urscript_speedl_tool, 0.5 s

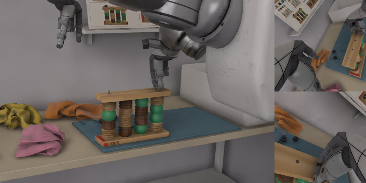R 71 315 1285, -2 100 8, -21 -8 97, 3, tips 17 35 122, 19 61 124, 7 47 76, -11 44 67. L -178 159 1144, 0 100 0, -21 0 -98, 73, tips 9 10 133, 16 -112 134, 7 -47 80, -11 -44 71. Base. Camera 1288, 1 25 97, 100 -3 0

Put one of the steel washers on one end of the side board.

speedl(in_tool([-0.001, 0.001, 0.007, 0.00, 0.00, 0.00]), a=5) # right
rq_move(244) # right
set_thumb([-0.001, -0.008, 0.001]) # right
set_index([-0.001, 0.007, 0.003]) # right
set_middle([0.000, 0.000, 0.000]) # right
set_ring([0.000, 0.000, 0.000]) # right
speedl(in_tool([-0.002, -0.064, 0.068, 0.02, 0.00, 0.09]), a=5) # left
rq_move(130) # left
set_thumb([0.006, -0.029, 0.001]) # left
set_index([-0.001, 0.037, -0.001]) # left
set_middle([0.000, 0.000, 0.000]) # left
set_ring([0.000, 0.000, 0.000]) # left
set_base([0.000, 0.000, 0.000])
